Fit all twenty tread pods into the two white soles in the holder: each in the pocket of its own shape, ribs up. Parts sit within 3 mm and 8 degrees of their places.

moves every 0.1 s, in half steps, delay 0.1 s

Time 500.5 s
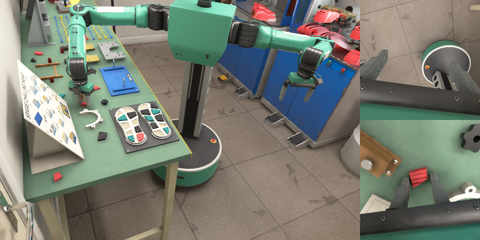C539 R397711521500600501596500471029e379630608 L647667502500600500400500497110e698631577

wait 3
R502490502
R502478502
R500448502
R500420502
R500402500
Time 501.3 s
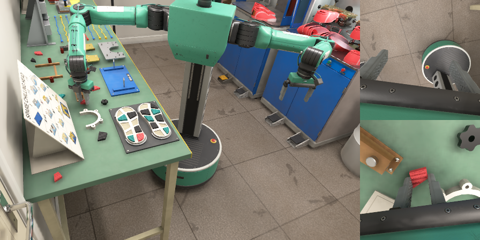C539 R397706521500600501596500471028e378629610 L647667502500600500400500497110e698631577

R502400502500502500500e501474506
R504416499500504500500e500476500
R511438494500510500500e502482490
R526466481500528500500
R543486468500548500500
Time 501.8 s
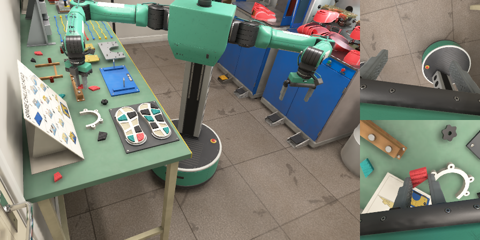C539 R398684521500600500595500468028e378623611 L647667502500600500400500497110e698631577

R560496457500566500500
R569498451500576500500
R571498449500580500500e520490422
R571500449500580500500e521488425 Le500500498
R571498449500580500500e526492422
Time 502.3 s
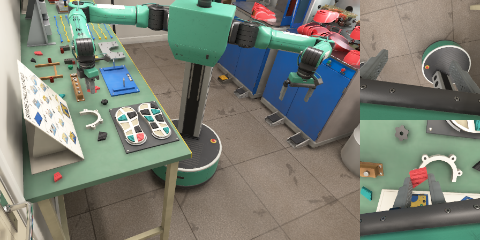C539 R413682509500600501560501420028e381622596 L647667502500600500400500497110e698632577

R573498449500580500500e527494426
R571500449498582500500e531496427
R572498447498582500500e535498425
R572496447500580500500e539494426
R571498449500580500500
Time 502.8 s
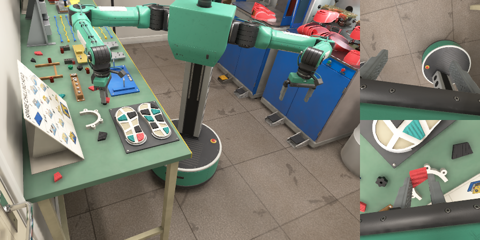C539 R432682494499600500489500401028e389620576 L647667502500600500400500497110e698631577

R571502449500582500500
R571510449498582500500
R569532449498580500500e552508433
R564558454500574500500
R550576463500560500500
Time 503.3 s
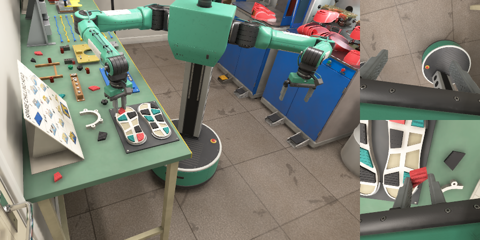C539 R451685479500600501424500435028e401620557 L647667502500600500400500497110e698631577

R536580475498542500500
R517558487498524500500
R505532497
R500512502498502500500
hold
